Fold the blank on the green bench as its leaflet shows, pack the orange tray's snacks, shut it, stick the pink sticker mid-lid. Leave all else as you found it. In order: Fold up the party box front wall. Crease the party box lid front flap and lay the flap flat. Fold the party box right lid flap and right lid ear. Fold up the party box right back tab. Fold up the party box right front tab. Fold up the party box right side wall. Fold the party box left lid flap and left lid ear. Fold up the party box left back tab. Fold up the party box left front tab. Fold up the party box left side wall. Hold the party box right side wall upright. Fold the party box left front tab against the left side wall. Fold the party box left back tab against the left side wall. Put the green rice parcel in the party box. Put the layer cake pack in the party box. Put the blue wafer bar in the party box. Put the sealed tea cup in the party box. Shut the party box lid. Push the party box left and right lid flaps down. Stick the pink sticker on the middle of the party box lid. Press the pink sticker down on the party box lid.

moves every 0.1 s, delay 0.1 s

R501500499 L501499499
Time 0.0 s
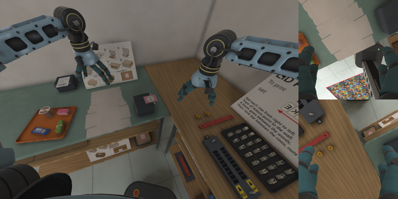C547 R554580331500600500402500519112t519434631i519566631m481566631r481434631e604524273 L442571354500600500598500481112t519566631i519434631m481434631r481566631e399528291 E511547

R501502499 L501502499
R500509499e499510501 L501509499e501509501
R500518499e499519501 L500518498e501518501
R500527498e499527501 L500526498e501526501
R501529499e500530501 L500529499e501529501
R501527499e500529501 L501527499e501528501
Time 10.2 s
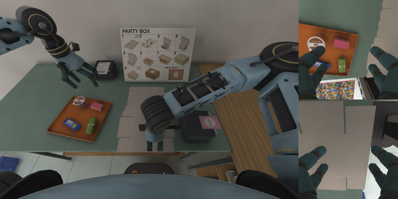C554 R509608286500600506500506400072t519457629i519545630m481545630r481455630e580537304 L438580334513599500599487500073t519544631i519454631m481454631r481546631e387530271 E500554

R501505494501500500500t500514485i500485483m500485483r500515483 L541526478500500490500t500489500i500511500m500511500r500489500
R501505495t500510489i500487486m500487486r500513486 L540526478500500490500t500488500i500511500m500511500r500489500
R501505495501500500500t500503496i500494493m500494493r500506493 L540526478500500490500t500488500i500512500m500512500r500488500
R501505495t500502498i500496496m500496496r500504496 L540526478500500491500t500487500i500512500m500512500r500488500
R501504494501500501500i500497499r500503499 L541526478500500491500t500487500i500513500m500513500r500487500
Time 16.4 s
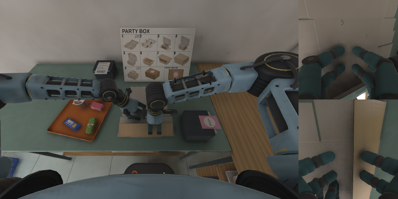C554 R510620304500600497500497400036t519474610i519526610m481526610r481474610e582543304 L493619316548588500588452499012t519515631i519486631m481487631r481515631e400543291 E500554

Li500481504
R500501500 Lm500479504
Li500480504
hold
R500501499499500500500 Lm500478504
R500502491495500499500
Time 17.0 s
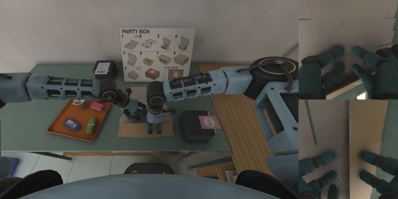C554 R510622304500600490500490400036t519474610i519526610m481526610r481474610e583546304 L493619316548588500588452499012t519515631i519486631m481486631r481515631e400542291 E500554

R500503483490500499500
R500502474491500500500
R500499470494500500500
R500490470
R500480472 Lm500478504
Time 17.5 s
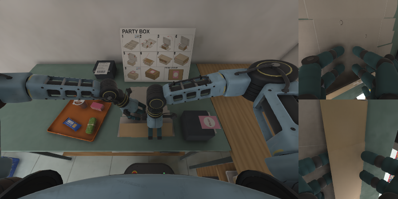C554 R510623296500598481500481402036t519474610i519526610m481526610r481474610e583548304 L493619316548588500588452499012t519515631i519486631m481486631r481515631e400542291 E500554

R500476471 Li500480504
R500478467e500487500
R500487464 Lm500477504
R500497461
R500508462
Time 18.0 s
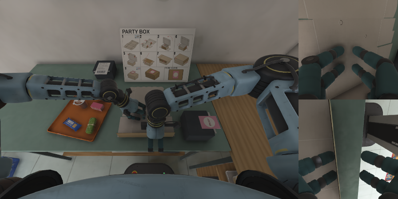C554 R510616283500598481500481402036t519474611i519526610m481526610r481474611e583544304 L493619316548588500588452499013t519515631i519486631m481486631r481515631e400543291 E500554

R500516466
R499519476
R500519487
R500517496
R500516500
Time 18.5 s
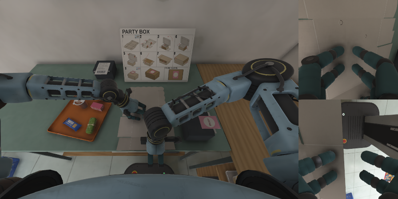C554 R510622273500598481500481402036t519474611i519526610m481526610r481474611e580548305 L493619316548588500588452499013t519515631i519486631m481486631r481515631e400543291 E500554

R500511501
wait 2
Rt500499501
Rr500499501 Lm500477505
hold
Lm500476505
hold
R500494499t500498502r500498502 L502503499i500480504m500476504
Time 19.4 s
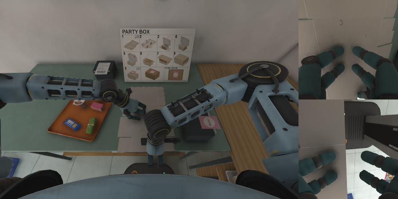C554 R509625273500598481500481402035t519474610i519526610m481526610r481474610e579550305 L493619316548588500588452499013t519515631i519485631m481486631r481515631e401543291 E500554

R500480499 L507492499
R500474510t500499501r500499501 L508487507500499499500
R499479530501500500500t500500499e509485498 L503488521i500484503
R499489547t500501499r500501499e510490498 L496493534500499497500i500492501m500489501
R500496557502500500500e508494498 L492496542i500509498m500498500
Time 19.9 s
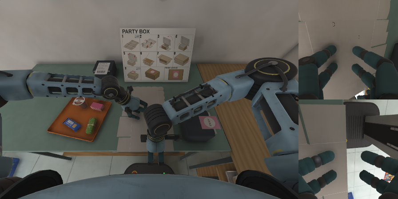C554 R510619275500598481500481402037t519473612i519526610m481526610r481473612e581546304 L495616318548588500588452500029t519515631i519469635m481469635r481515631e402542292 E500554

R500499561502500500500e505498499 L491497545501499497500i500516497m500505500
R501500562503500500500e502499500 L491497546501499497500i500516497m500515498
R501500562503500500500e498500501 L492501538501499497500i500511498m500518497
R501500562504500500500e495500502 L495507524i500506498m500515496
R500500562504500500500e491501503 L498512510m500509497
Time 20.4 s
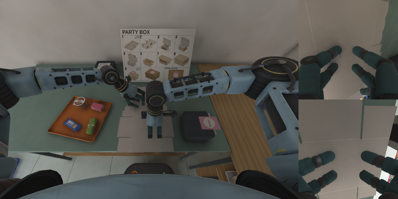C554 R509618300500598483500483402036t519473611i519526610m481526610r481474611e583546303 L492616336551586500586449501016t519515631i519482632m481476634r481515631e404545293 E500554

R500500562504500500500e489501503 L500515502m500505498
R500500562e485502504 L500513499
R500499562504500500500 L500509499
R500499562
R500500562504500501500 Li500498501m500498501
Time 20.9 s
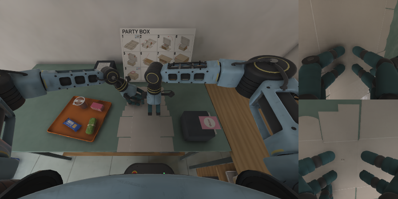C554 R509618325501599486500486401036t519473611i519526610m481526610r481474611e578546305 L491620339552585501585448501011t519515631i519487630m481487630r481515631e405548294 E500554

R501500562504499501500
R501501562504499500500 Li500496502m500496502
R500500562504500500500 Li500495502m500495502
R500500562504500500500
R500500551504500500500 Li500494503m500494503
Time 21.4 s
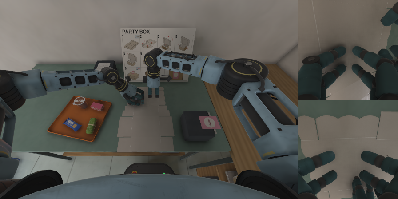C554 R509618351500599489501489401036t519474611i519526610m481526610r481474611e565549306 L491620339552585501585448501010t519515631i519488630m481488630r481515631e405548294 E500554

R501500532 Li500493503
Lm500493503
Li500492503m500492503
hold
Li500491503m500491503
